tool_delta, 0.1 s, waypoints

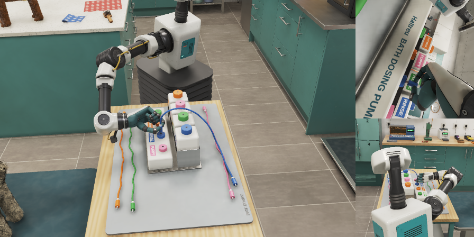R -77 777 1078, 89 21 -41, 44 -13 89, 1, tips 16 34 106, 19 56 109, 7 45 63, -10 43 56, -22 41 51. Base. Camera 1741, -2 57 82, 100 3 0

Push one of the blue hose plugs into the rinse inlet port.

R505500500500500500499t506524485i507472475m500500500r500499500l501499501 B500500500
